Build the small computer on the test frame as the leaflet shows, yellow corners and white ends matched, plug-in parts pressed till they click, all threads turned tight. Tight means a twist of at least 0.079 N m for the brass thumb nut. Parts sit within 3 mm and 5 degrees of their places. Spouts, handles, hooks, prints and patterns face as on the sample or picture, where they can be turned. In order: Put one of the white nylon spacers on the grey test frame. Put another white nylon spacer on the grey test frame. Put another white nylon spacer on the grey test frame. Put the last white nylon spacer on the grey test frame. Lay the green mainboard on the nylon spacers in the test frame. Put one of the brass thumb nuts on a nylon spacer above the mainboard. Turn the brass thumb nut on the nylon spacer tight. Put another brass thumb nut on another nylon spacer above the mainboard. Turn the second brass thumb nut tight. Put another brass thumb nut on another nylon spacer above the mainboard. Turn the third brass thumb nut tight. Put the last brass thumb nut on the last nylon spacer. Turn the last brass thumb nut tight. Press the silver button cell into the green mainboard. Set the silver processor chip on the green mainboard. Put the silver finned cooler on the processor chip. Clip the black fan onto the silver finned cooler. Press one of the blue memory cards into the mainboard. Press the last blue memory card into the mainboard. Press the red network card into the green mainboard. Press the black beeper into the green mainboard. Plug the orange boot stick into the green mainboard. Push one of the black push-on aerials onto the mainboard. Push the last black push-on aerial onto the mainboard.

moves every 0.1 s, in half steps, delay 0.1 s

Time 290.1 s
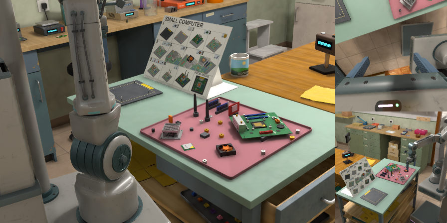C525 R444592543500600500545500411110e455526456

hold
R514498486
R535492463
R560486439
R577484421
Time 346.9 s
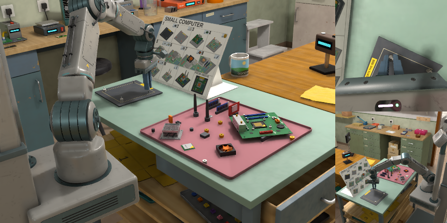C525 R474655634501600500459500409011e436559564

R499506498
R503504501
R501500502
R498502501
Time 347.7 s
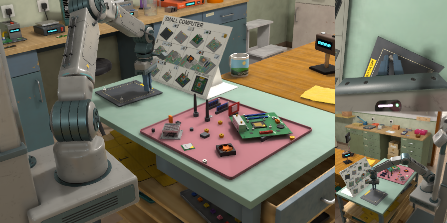C525 R473656634501600500459500409011e436559564

hold
hold
R500504500
R500508500
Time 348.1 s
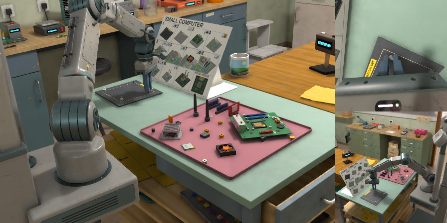C525 R473656634501600500459500409011e436559564

R500512500
R501512497
R501508497
R500504500
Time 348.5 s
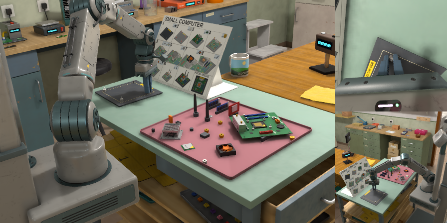C525 R474659634501600500459500409011e436560565

hold
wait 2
R500500500500500500510
R500500500500500500507
hold
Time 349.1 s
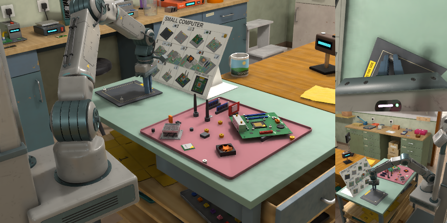C525 R474659634501600500459500409020e436560565

hold
R501484497
R501454497
R506434483500496500500
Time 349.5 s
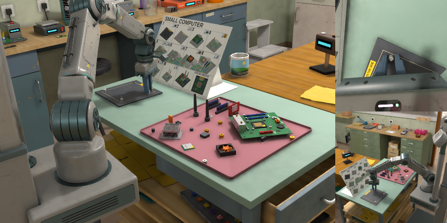C525 R474657634501600500459500409018e436560565

R514438458500492500500
R525456426500486500505
R534478399500482500500
R540494380498478501500e512444429
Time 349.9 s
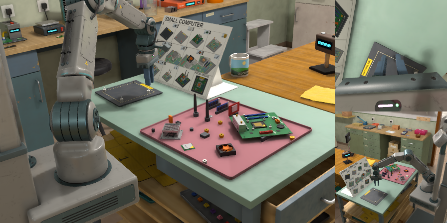C525 R477646623501600500466501406023e436551556

R543502372498474501500e513450429
R543502372500472500500
R543502372500470500500
R543502372498468501500
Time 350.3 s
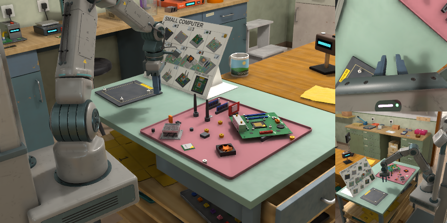C525 R486646597501600501484501401023e440540541

R543504372498466501500
R543504372500464500500
R543504372500464500500
R542504375497464499500
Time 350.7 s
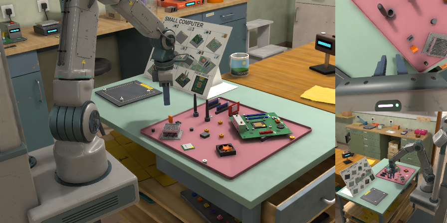C525 R494647571500600501508501400023e444533526

R544504374497464499500
R543504372498464501500
R543504372500466500500
R543504372500466500500
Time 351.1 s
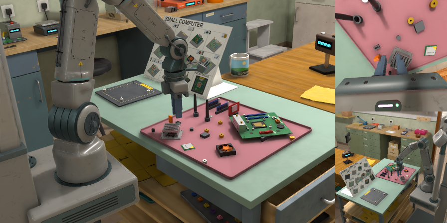C525 R503648545500600501533501406023e447530514

R543504372497468499500
R543504372497468499500
R542504375498470501500
R542506375500474500500
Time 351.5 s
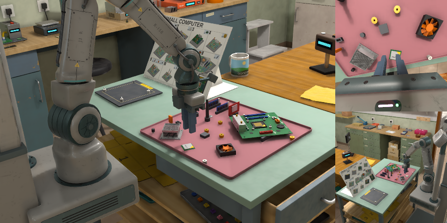C525 R511649519501600501554500416023e449529506

R542510379500478500500
R534520399499482498500e544510503
R524532429497488499500e549514511
R515532460497492499500e541514512
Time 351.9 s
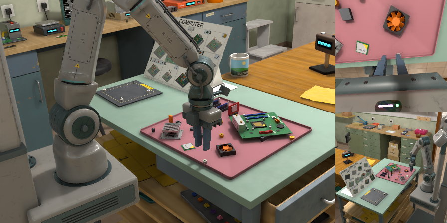C525 R519652496500600501565501424023e456530503

R506518483e521508505
Re505504502
hold
hold
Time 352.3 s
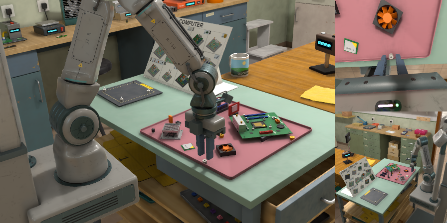C525 R520655493501600500567500426023e462532505

R500512500
R500524500
R500526500
R500518500
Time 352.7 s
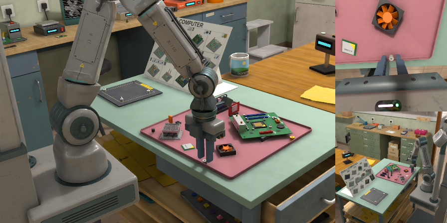C525 R520658493501600500567500426023e464532506

R498512501
R500508500
hold
hold
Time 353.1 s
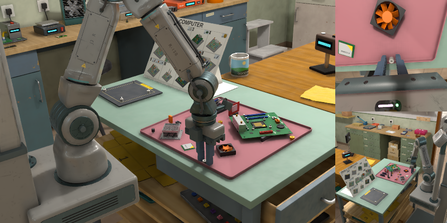C525 R520661493501600500567500426023e466534506

hold
R500500500500500500478
hold
hold
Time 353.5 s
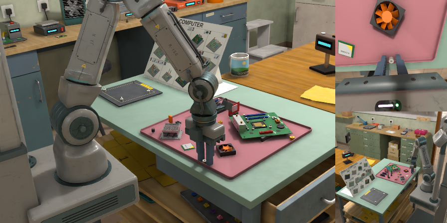C525 R520661493501600500567500426012e466534506

hold
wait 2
R500470504
R496442512
R486432535
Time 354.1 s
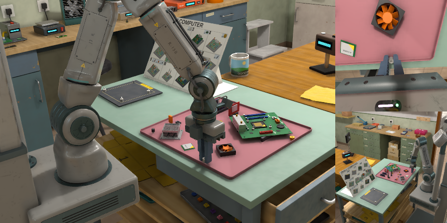C525 R520657493501600500567500426011e464533506

R476446561
R467468592
R458486610
R456496620501498502500
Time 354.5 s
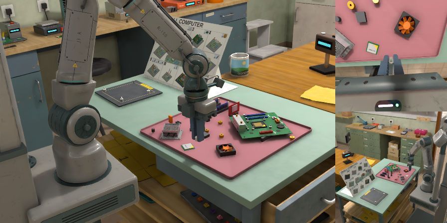C525 R515648507501600500567499425011e451529503

R455500622
R455500622
R455500622502498499500
R455500622
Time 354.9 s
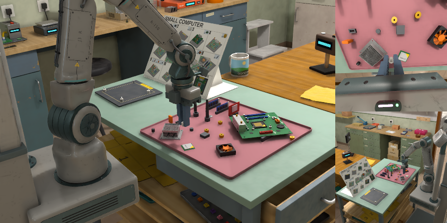C525 R505647532500600500567499426011e447528506

R455500622
R455500622501498502500
R455500622
R455500622
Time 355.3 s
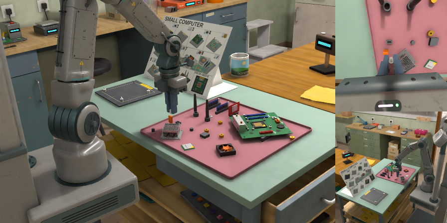C525 R496647557500600500569500427011e446530514

R455500622502498499500
R454500620e488522564
R456500620500498500500
R455500622500498500500
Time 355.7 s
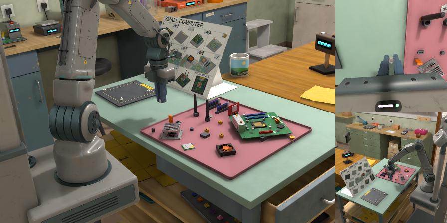C525 R487647583501600500569500428011e445533526

R456500621
R456500620502498499500
R456500620
R455500622
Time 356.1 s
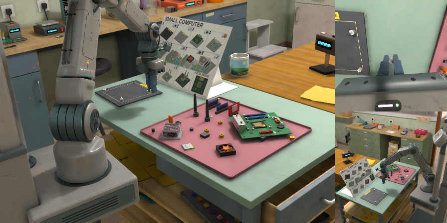C525 R478647608501600500570499429011e443540541

R455500622501498502500
R456500620
R456500620502498499500
R455500622502498499500
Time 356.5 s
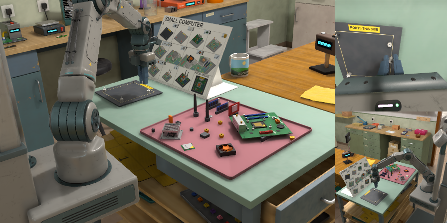C525 R469647633500600500571499429011e441551556

R455500622
R457504617
R461510607
R471524582
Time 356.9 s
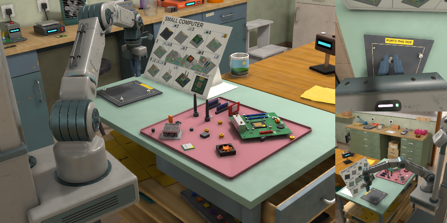C525 R460648657501600499571499430011e439569572

R482532554
R491522527
hold
hold
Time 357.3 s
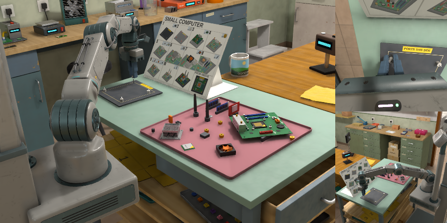C525 R456653667501600500571499430011e440586581

hold
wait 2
R502502499
R501506497
R501508497
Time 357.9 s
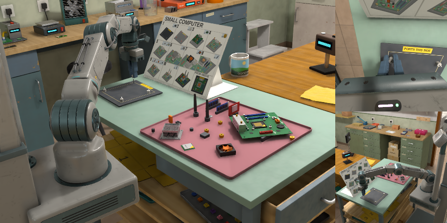C525 R456653667501600500571500430011e440586581

R500508500
R500512500
R500512500
R499510498
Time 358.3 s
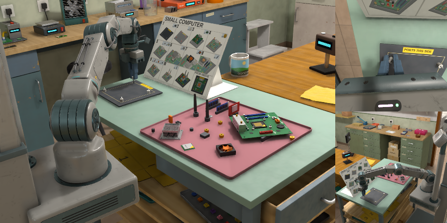C525 R457655667501600500571500430011e440586581

R499508498
hold
R503500501
R501500502
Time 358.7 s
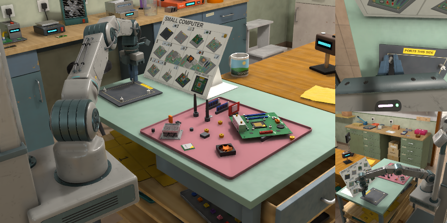C525 R456656666501600500571500430011e440586581

R498500501
R497500499
R501500497
R504500499
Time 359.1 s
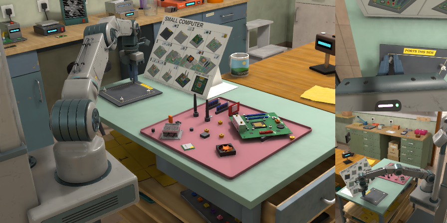C525 R456656667501600500571500430011e440587581

R501500502
hold
R500502500
R502504499
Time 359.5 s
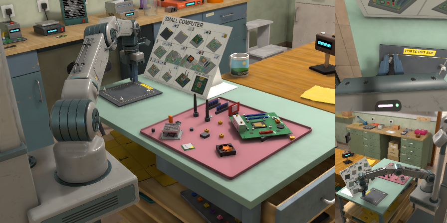C525 R456657667501600500571500430011e440587581

R502508499
R500510500
R500512500
R500510500
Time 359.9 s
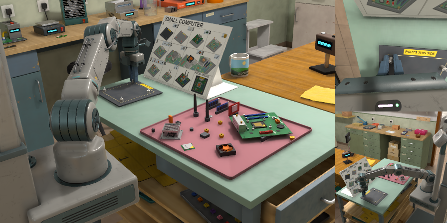C525 R457658667501600500571500430011e440587581

hold
hold
hold
R500500500500498500510
R500500500500498500507
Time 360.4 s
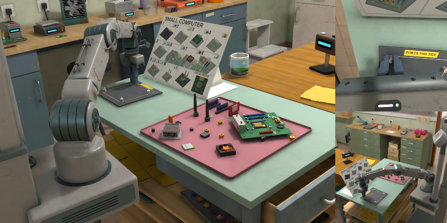C525 R457659667501600500571500430011e440588581

R499500498500500500500
hold
R500482500
R502454499
